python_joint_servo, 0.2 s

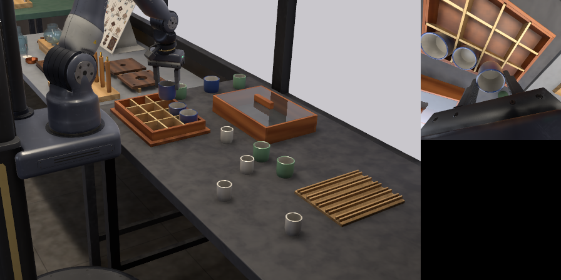R joints -20 31 106 4 38 -27, 426 143 113, 8 7 -99, -70 72 0, 56. Torso joints 566. Base. Camera -392 -1458 790, 47 76 -44, 86 -52 3
arm.servo_j([-0.347, 0.537, 1.846, 0.069, 0.660, -0.475])
arm.gripper.move(0.056)
torso.move(0.566)
base.move(0.000, 0.000, 0.000)

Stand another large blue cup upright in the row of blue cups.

arm.servo_j([-0.346, 0.544, 1.846, 0.070, 0.654, -0.476])
arm.gripper.move(0.048)
